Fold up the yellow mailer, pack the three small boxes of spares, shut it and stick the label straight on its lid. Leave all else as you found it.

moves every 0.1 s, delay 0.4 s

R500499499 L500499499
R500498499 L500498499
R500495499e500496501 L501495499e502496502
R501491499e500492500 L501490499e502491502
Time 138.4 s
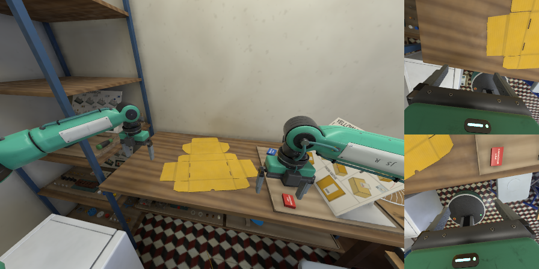C528 R561590322500600499598500482110e642547279 L430595376500600500598500481110e365552309 E511528

R501486499e500488500 L501485499e501486502
R501482499e500484501 L500482498e501483502
R500478499e500479501 L500478499e501479502
R500476498e499478501 L500475499e502477502
R500474498e499478501 L501473499e502478502
R500475499e499479501 L501474499e502479502
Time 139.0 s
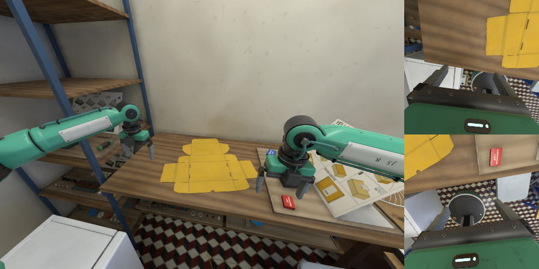C528 R562590322500600499598500482110e642546279 L430594376500600500598500481110e365552309 E511528

R501479499e499481501 L500479499e502481502
R501481499e500482501 L500480498e501482502
R500479499e500481501 L500479498e501480502
R500476499e499478501 L501476499e502478502
R500480498e500481501 L501479499e502480502
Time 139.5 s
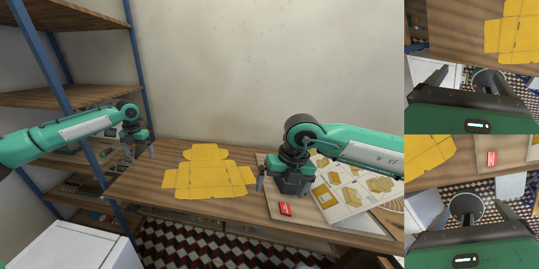C528 R561589322500600499598500482110e642546279 L430593376500600500598500481110e365551309 E511528

R501480499e500481501 L501479499e502480502
R501478499e500479501 L500478499e501479502
R501476499e499478501 L500476499e501478502
R500477498e499478501 L500477498e501477502
R500477499e499478501 L500476498e502477502
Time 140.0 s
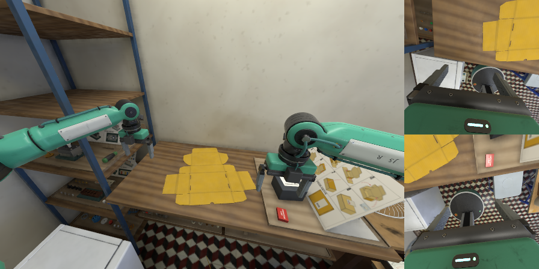C528 R561589322500600499598500482110e642546279 L430593376500600500598500481110e365552309 E511528

R500479499e499480501 L501478499e502480502
R501480499e500482501 L501480499e502482502
R501479499e500481501 L501479499e502480502
R500478498e500480501 L500478499e501478502
R500478498e499479501 L500477498e502478502
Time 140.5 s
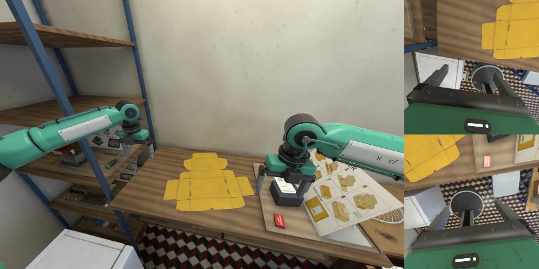C528 R561589322500600499598500482110e642546279 L430593375500600500598500481110e365552308 E511528

R500481498e500481501 L500480498e502481502
R501478499e500480501 L501478499e502480502
R501477499e500479501 L501477499e502478502
R501477499e499478501 L501477499e502477502
R500479498e499480501 L500478498e502479502
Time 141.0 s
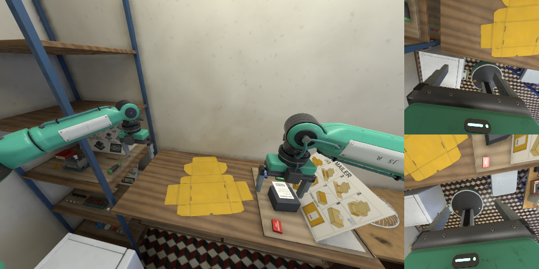C528 R561589322500600499598500482110e642546279 L430593375500600500598500481110e365551308 E511528

R500480499e499482501 L500479498e502481502
R500482499e499484501 L500482498e501484503
R501484498e500484501 L501484499e502483502
R501486498e500484501 L501486499e501482502
R501490499e500489501 L501489499e501487502
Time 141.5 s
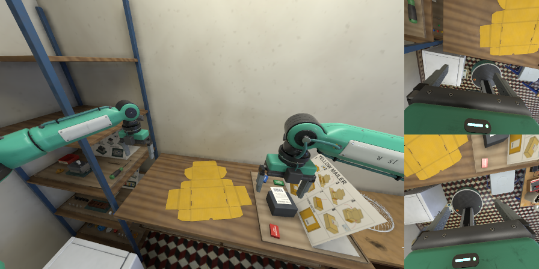C528 R561589322500600499598500482110e642546279 L430593375500600500598500481110e365551308 E511528

R500495499e500495501
L500498499
hold
hold
hold
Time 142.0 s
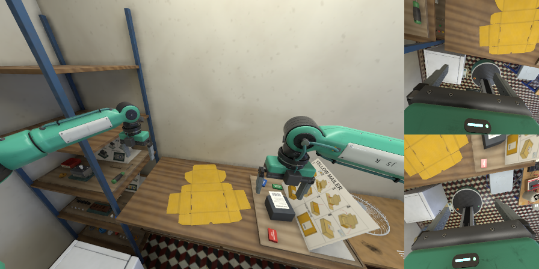C528 R562591322500600499598500482110e642547279 L430595375500600500598500481110e365552308 E511528

hold
E501510
E505535
E509568
E512595
E514605
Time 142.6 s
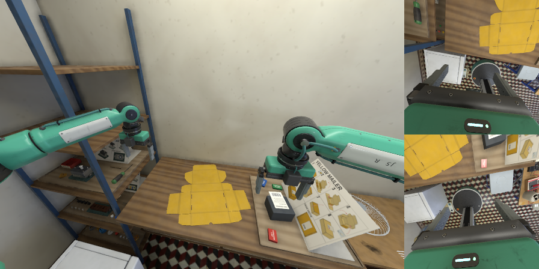C528 R561591322500600499598500482110e642547279 L430595375500600500598500481110e365552308 E511528

E513596
E509567
hold
hold
hold
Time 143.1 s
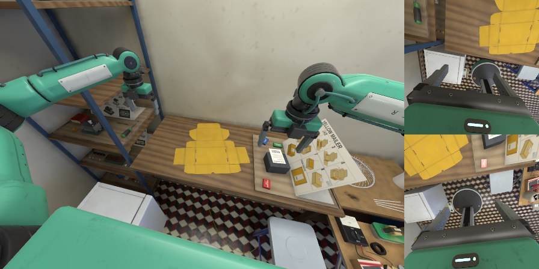C548 R566584323500600499597500477110e644540276 L436588382500600500597500477110e369545318 E513548

hold
hold
hold
hold
hold
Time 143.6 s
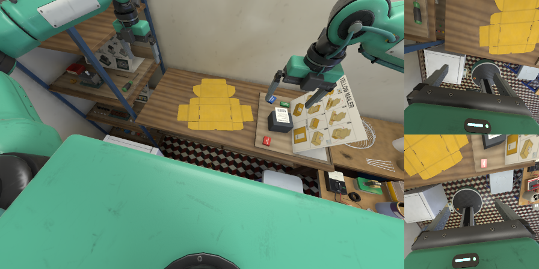C561 R568580325500600499597500474110e645536276 L441584388500600500596500474110e371541326 E515561

R497501499500501501500
R493503500500502503500
R488505501500502506500
R483508502499503508500e498506505
R478510502498505509500e497506507
R473511503498507511500e495507509
R468512503498508513500e494510510
R464513503497509515500e493511511
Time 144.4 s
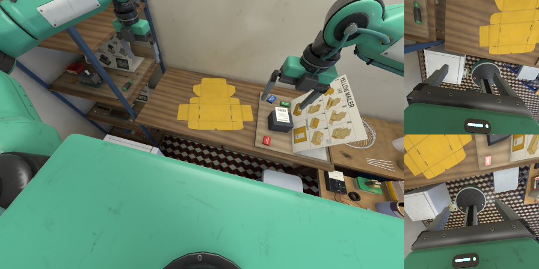C561 R564582325494600499596505472110e645538277 L441584388500600500596500474110e372541326 E515561

R460513503495510517500e494514511
R456512504494512519500e493517512
R453510505493514521500e492518512
R452508505491515521500e490518513
R450507506489517522500e490521514
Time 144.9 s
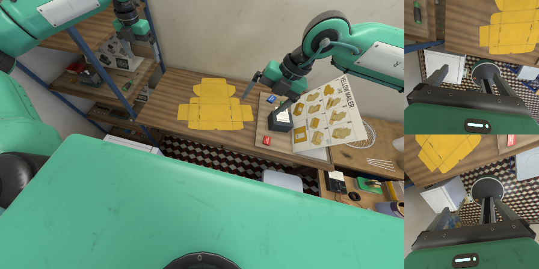C561 R548589328471596496587525457110e642541281 L441584388500600500596500474110e372541326 E515561

R449505508487519524500e490524512
R450503509485520525500e488526512
R452502510483521525500e485527513
R454501514481522525500e485529512
R457499517479523525500e485529511
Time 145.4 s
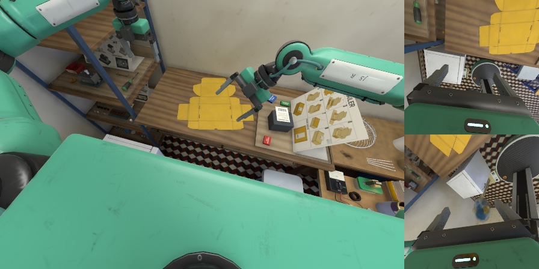C561 R522593332436577495557543430110e637550288 L441583388500600500596500474110e372541326 E515561

R461500519477524526500e483532510
R466501522476526527500
R473503524475526526500 L501498498
R479507525474526526500
R484511526473526526500
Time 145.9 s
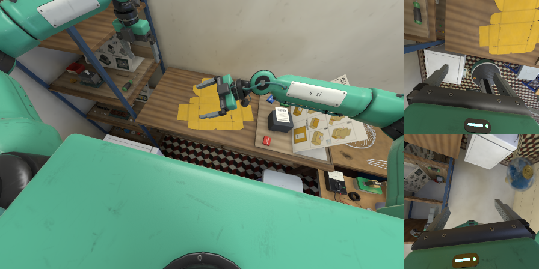C561 R497595340409540507505527404110e630563295 L441584388500600500596500474110e372541326 E515561

R489515526473526527500e477540501
R495519526474526526500e476539500
R499523523474526526500e475537499
R504528519474527526500e474535498
R507531514475527526500e473533497
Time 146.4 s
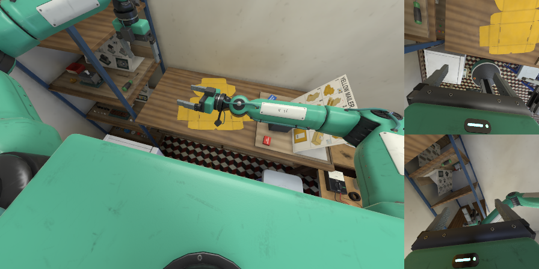C561 R484600355409507541458472414110e620580299 L441584388500600500596500474110e372541326 E515561

R510534510476527525500e472532496
R512536505478527524500e472530495
R513537499480527523500e472529494
R514538493482527522500e471527493
R514538487483526520500e472525492
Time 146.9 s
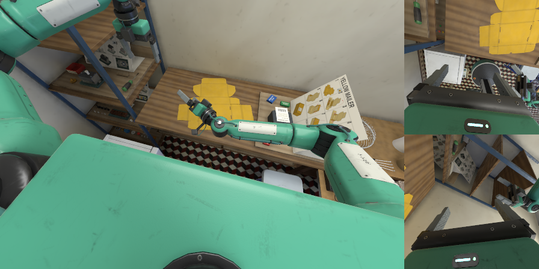C561 R485615366439499580455418464110e607598298 L441584388500600500596500474110e372541326 E515561

R514537482485525519500e473523491
R514535478487525517500e474522490
R514531476489524514500e475519490
R512528473490522512500e476517490
R510524472491521510500e478515490
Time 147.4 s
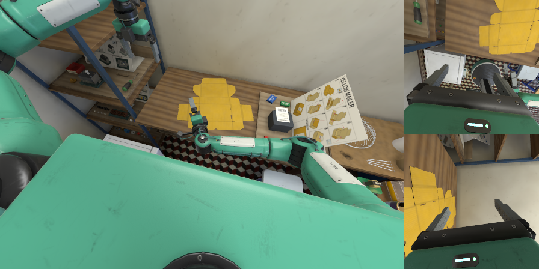C561 R492635363482514597487402511110e593613295 L442584388500600500596500474110e372541326 E515561

R510521471492520508500e479514491
R508518472494518507500e481512492
R507515473495516506500e484510492
R506512475496514505500e486508492
R505509478497511503500e488507493
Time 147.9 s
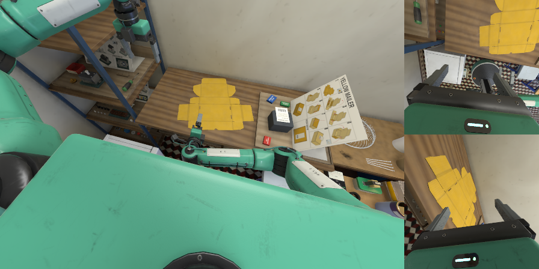C561 R498651350517532593519406528110e580624289 L442584388500600500596500474110e372541327 E515561

R504506482498509502500e490505495
R503505486498507502500e492504497
R502503490499505501500e494503498
R501501494e496502499
R501499497500501500500e498500500
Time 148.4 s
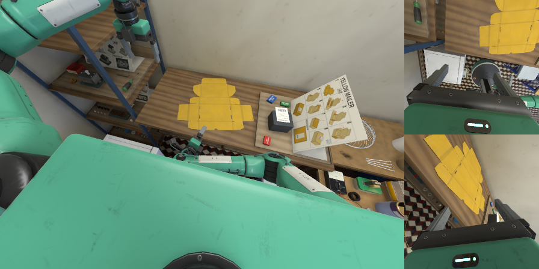C561 R501658337537541584534410528110e572629285 L442584388500600500596500474110e372541327 E515561

hold
hold
hold
hold
hold
R501499498
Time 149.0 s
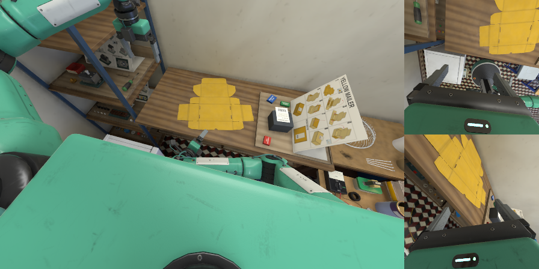C561 R501660334542542580537411527110e570630284 L442584388500600500596500474110e372541327 E515561

hold
R501499498
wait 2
R500506497503497497484e500505494 L511510502501499500500
R499513495506494493460e500510486 L522523506503498500497
R499519493508492490500e501514480 L530532509504498500500
R498521493509490488465e501515477 L533536510504497500500
R497523492510489487500e501515475 L535538510504497499500
R496522492509489488485e501513476 L535538510505497499496
R496518493508491490500e500508485 L534538510505497499500
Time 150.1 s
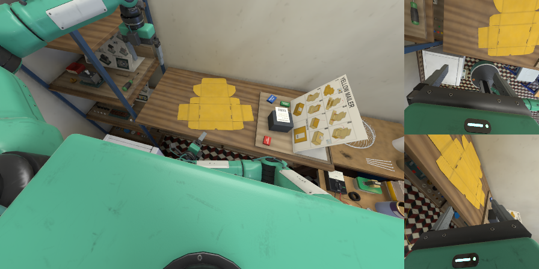C561 R501662333540537584532408525082e570632281 L446589390500600502597500475107e375542329 E515561

R497514494506493492500 L535538511504497499500
R499507496503496496500 L535538511504497499500
R500502499501499499500 L534538511505497500497
L534537511505497500500e531516515
L535537511505497499500e533517514
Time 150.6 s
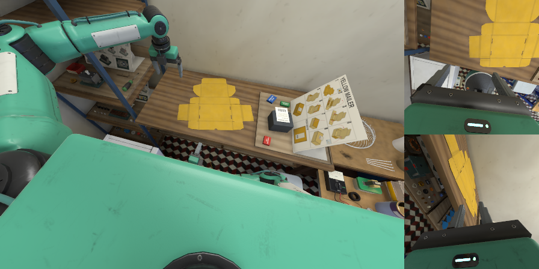C561 R499674330529514594507401513034e570640269 L464610396501600510598501480103e386549339 E515561

R501498498 L535537511505497499500e535519513
L534538510504497500496
L534538511504497500500
L535538511505498499500
L535538511505498499500
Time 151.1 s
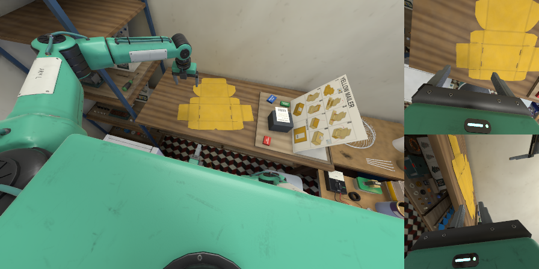C561 R499677329527511596503401510034e570640269 L483631403501599517599501486100e403558347 E515561

L534538511505497499497e543523503
L534537511505497499500e545522501
L534536511505497500500
L534538511505497500500
L533538511505497499497
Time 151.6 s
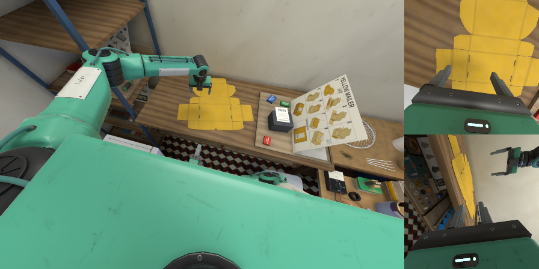C561 R499676329527511596503401510034e570640269 L501652409501597524600501491096e423571352 E515561

L528538509504498499500
L522536507503498500500
L512529504
L503521500
L498510499
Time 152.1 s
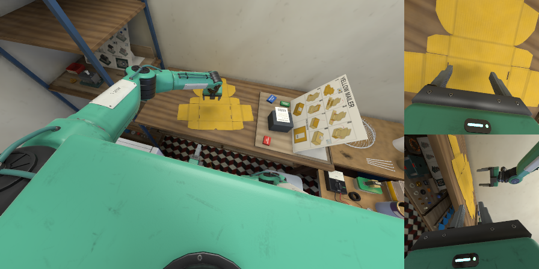C561 R498676329527511596503401510034e570640269 L519673416501595532600500497090e448584349 E515561

L498503499
L500499499
hold
L500499499
L500505499
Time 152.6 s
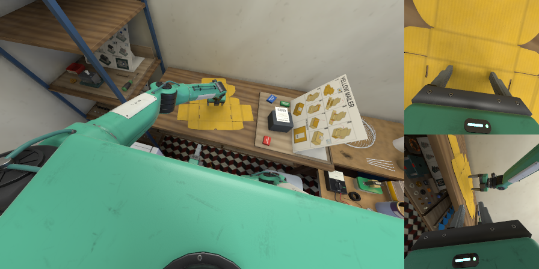C561 R498676329527511596503401510034e570640269 L525688418500594534600501499090e463594343 E515561

L499510497
L494507488501504500500e487500503
L487503478501509500500
L482503471499511501500
L481503468499511501500
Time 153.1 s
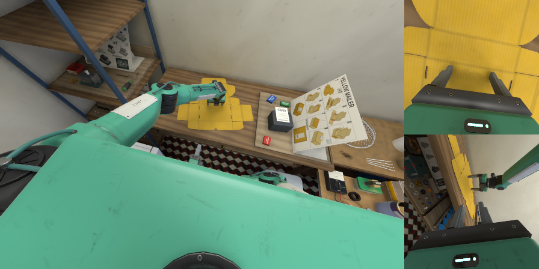C561 R498676329527511596503401510034e570640269 L525689418500594534600500499090e464595342 E515561

L482503467499511501500
L482503468499512501500e468495503
L482503468499512501500
L482503469499511501500
L482503468499511501500
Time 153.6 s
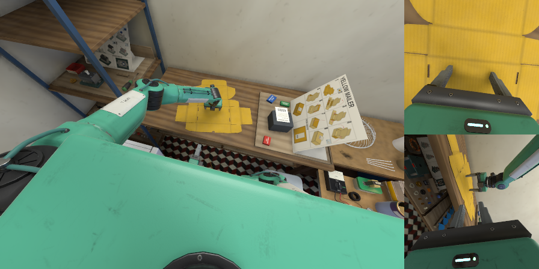C561 R498676329527511596503401510034e570640269 L520690408506594535599499485090e447593346 E515561

L482503469499512501500
L482503468499512501500e476495498
L483503468499512501500e478494498
L484503470499511501500e480496497
L485501472499509501500
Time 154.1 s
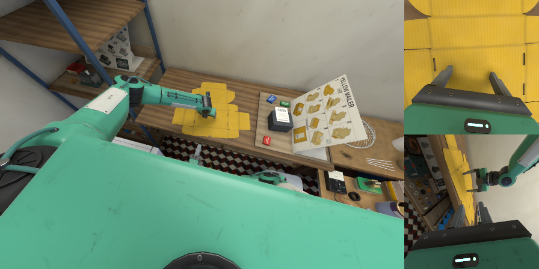C561 R498676329527511596503401510034e570640269 L511690393513593533594500465090e429590347 E515561

L490488482499506501500
L495472492499502500496
L493465497496498496500
L486468496492496491495e469479496
L480476495491495488500e464483491
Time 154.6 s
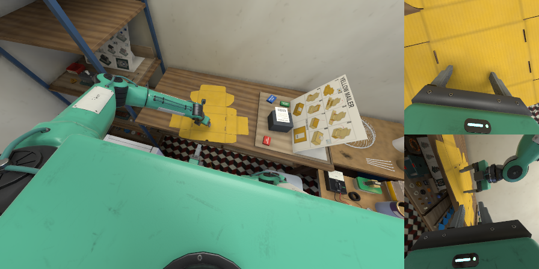C561 R499676329527511596503401510034e570640269 L503690378519593530585500447090e417587345 E515561

L479485494490494487496e465491487
L479488494490494486500e466493485
L479488495490494485496e467492484
L479487495490494486500
L480487495490494486496
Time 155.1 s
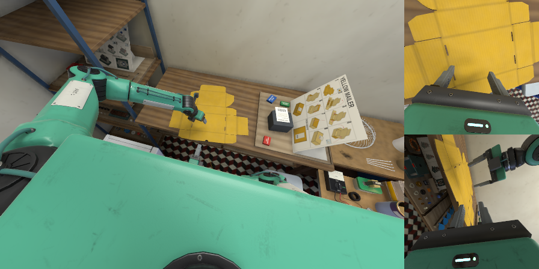C561 R499676329527511596503401510034e570640269 L496676376529593522586485450082e402578343 E515561

L480487495490494486500
L478488495489493486496
L479487495489493486500
L479486494490494486495
L479486494490494485500
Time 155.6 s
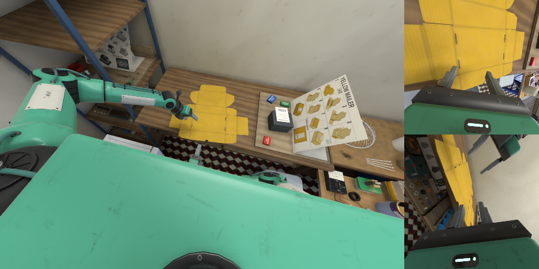C561 R499676329527511596503401510034e570640269 L485670373551586509582455466070e384574334 E515561

L479486495490494485496
L479486496490494486500
L480486496490494486496
L479486496490494486500
L479485496490494486496
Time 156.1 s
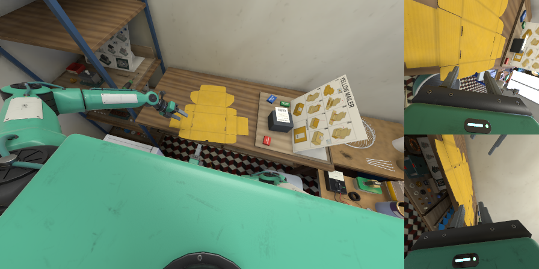C561 R499676329527511596503401510034e570640269 L473663371571571501570430487061e370577320 E515561

L478485497490494485500
L478485497490494485496e491508481
L478485497490494486500e492510481
L478485497490494486496e493511480
L479485498491494486500e495516478
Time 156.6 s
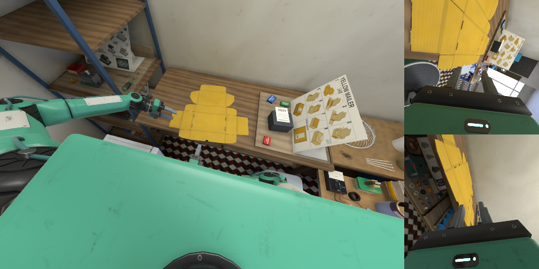C561 R499676329527511596503401510034e571640269 L461656370587550499550414509049e362580309 E515561

L480487497491494487497e497521475
L482489497492495489500e499522477
L485490498493496491500e500519481
L493494498e501512490
L498497499499499498500
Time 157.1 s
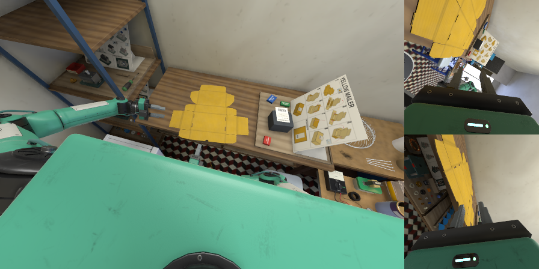C561 R499676329527511596503401510034e571640269 L448648369597525502524407529041e358585298 E515561

hold
hold
hold
hold
L501498498
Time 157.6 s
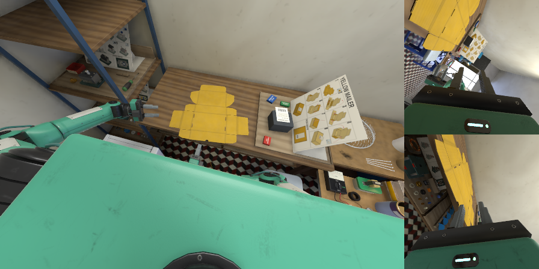C561 R499676329527511596503401510034e571640269 L441645369599513506510409540038e357592290 E515561

L502498497
hold
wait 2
R501500499 L510503502502501505503e504506503
R501501499 L520508505505502511508e507511505
R501501499 L527512507506502514500e510514507
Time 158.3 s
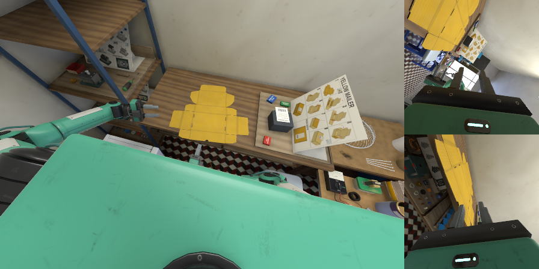C561 R499676329527511596503401510034e571640269 L442645369599513506509409540038e357592289 E515561

L530514509507502516504e511511512
L532514509507503517500e512506518
L531514509507503518505
L531515509507502518500
L530515509507502517505
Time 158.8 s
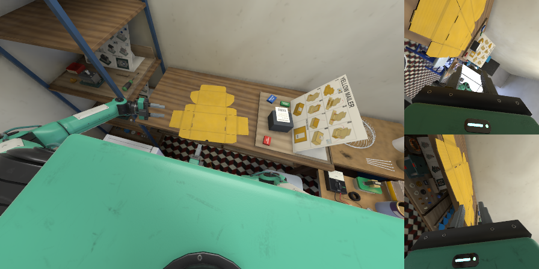C561 R499677329527511596503401510034e571640269 L450649371596528505525409533050e359595291 E515561

L530514509507503517500
L529513510508503517504
L529513510508502518500
L529514510507502518505
L529513510507502517500
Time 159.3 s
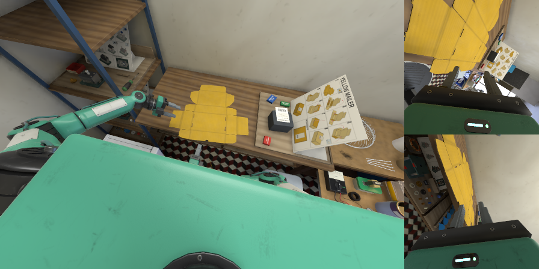C561 R499677329527511596503401510034e570640269 L467658377583556506554418520060e366597302 E515561

L529513511508502517504
L528513511508503518500
L529513511507503518505
L529512511507502518500e541505526
L528512510508502517504e542504524
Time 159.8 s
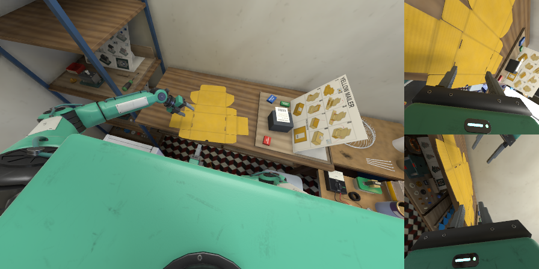C561 R499677329527511596503401510034e570640269 L483665383562578512578437506073e378598317 E515561

L529511510508503517500
L529511511507503517505
L529510511507502517500
L528511510508502517503
L526515509507502515500
